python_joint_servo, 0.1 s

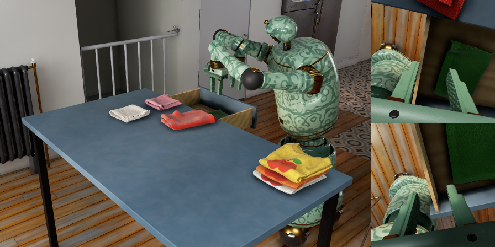R joints 129 18 -85 117 -108 110 -145, 423 -19 900, 4 2 -100, 50 -87 0, 40. L joints 119 19 -78 94 -128 129 60, 542 50 903, 1 -1 -100, 50 -87 1, 40. Torso joints 119. Base. Camera 979 1915 1553, -14 -91 -40, -99 15 0
right.servo_j([2.257, 0.312, -1.484, 2.047, -1.887, 1.927, -2.536])
right.gripper.move(0.040)
left.servo_j([2.075, 0.338, -1.369, 1.647, -2.234, 2.254, 1.049])
left.gripper.move(0.040)
torso.move(0.119)
base.move(0.000, 0.000, 0.000)

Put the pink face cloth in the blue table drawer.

right.servo_j([2.257, 0.311, -1.484, 2.046, -1.887, 1.927, -2.537])
left.servo_j([2.077, 0.337, -1.371, 1.644, -2.235, 2.254, 1.046])
base.move(0.012, 0.046, -0.009)
